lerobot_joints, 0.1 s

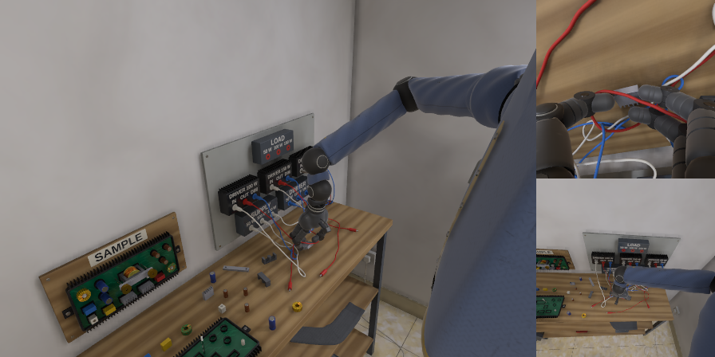R joints 82 51 -111 116 -67 -32 89, 660 -311 33, 24 -11 -96, 43 90 0, 23, tips 0 -26 160, 15 26 162, -15 15 158. Torso joints 829. Base. Camera 113 538 750, 60 -70 -40, -77 -63 -6
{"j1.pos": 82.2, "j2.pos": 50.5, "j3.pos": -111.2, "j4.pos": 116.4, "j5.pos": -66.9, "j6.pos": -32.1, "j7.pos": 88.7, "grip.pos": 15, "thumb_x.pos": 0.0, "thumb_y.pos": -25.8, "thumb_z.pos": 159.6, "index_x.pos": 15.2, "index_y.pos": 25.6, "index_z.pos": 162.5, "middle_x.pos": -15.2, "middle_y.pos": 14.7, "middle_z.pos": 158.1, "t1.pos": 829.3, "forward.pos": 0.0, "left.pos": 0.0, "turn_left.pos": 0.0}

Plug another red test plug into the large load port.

{"j1.pos": 81.8, "j2.pos": 49.8, "j3.pos": -110.8, "j4.pos": 115.8, "j5.pos": -67.7, "j6.pos": -31.0, "j7.pos": 91.6, "grip.pos": 5, "thumb_x.pos": 0.0, "thumb_y.pos": -17.9, "thumb_z.pos": 155.7, "index_x.pos": 15.2, "index_y.pos": 13.5, "index_z.pos": 157.4, "middle_x.pos": -15.2, "middle_y.pos": 14.3, "middle_z.pos": 158.0, "t1.pos": 829.3, "forward.pos": 0.0, "left.pos": 0.0, "turn_left.pos": 0.0}
